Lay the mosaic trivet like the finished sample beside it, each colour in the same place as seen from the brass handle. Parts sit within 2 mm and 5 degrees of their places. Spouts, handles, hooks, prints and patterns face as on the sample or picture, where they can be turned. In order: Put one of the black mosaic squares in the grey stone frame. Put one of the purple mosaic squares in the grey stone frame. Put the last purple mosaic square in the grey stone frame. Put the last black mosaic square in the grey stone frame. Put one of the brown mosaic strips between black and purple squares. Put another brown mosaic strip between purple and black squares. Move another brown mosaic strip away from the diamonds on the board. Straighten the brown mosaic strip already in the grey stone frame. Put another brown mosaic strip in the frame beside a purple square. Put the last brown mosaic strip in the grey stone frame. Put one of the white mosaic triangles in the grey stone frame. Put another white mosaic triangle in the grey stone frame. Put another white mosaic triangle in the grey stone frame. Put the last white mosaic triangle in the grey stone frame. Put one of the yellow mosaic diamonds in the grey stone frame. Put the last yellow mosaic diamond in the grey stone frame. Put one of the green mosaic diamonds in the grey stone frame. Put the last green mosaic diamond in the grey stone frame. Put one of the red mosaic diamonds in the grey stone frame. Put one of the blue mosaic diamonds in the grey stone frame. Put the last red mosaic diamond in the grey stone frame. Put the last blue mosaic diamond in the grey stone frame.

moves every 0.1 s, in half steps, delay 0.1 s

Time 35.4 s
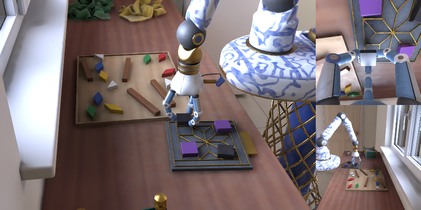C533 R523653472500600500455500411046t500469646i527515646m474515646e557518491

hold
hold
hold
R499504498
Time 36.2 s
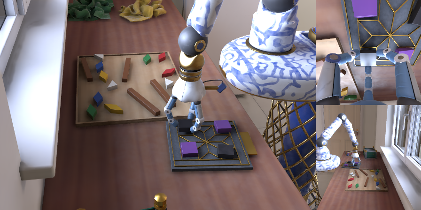C533 R524656471500600500455500411046t500469646i527515646m474515646e555520489

R500514500
R501510502
Ri495495499m505497498
hold
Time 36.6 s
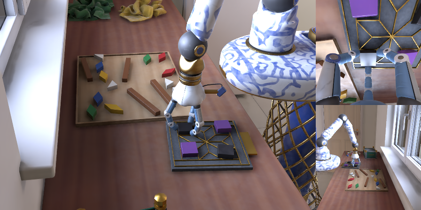C533 R524659471500600500455500411046t500469646i527515646m474515646e554522488

hold
Rt500502499i497497499m502499499
R500496500t500501500i500500499m499500500
R500486500t500499500i501501499
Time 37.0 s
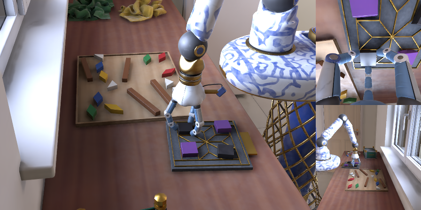C533 R524659471500600500455500411046t500468646i527515647m474515646e554522488

R499476503t500498500m498501500
R491472516500504500500t500498500i502501500m498501500
R480472534500512500500t500497500i502501500m497502500
R466476561500522500500t500498500i503502500m497502500
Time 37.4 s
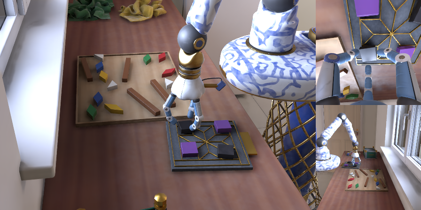C533 R523654473500600500453500412051t500466646i529516646m472516646e555519490

R453480584500530500500e481484543
R445486598500532500500t500499500m498501500e474490545
R444490600500534500500i501501501m499501501e468494547
R445492602500534500500m499501501e468500547
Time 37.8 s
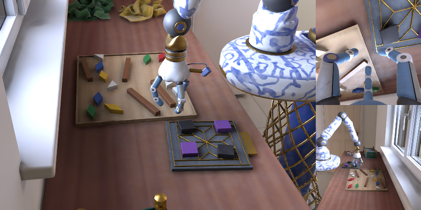C533 R513650491500600500435500424056t500464646i531518646m469518646e552516499

R443494603500534500500
R445496602500534500500
R444498600502534499500
R445500602502534499500
